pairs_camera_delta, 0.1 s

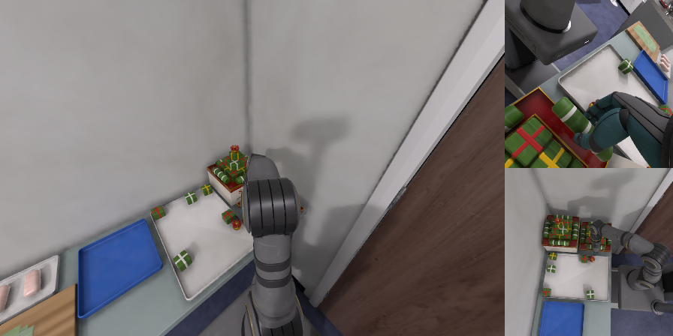R 1 173 686, 29 61 74, -71 65 -26, 23, tips 13 22 104, 18 58 105, 3 58 105. Base. Camera 620, 0 -80 -59

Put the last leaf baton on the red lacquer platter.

position x=+3 y=+9 z=+11 grip=-14 thumb thumb_x=+1 thumb_y=+11 thumb_z=-3 index index_x=-1 index_y=-7 index_z=-1 middle middle_x=+0 middle_y=-4 middle_z=-1 | base forward=+0 left=+0 turn_left=+0.0
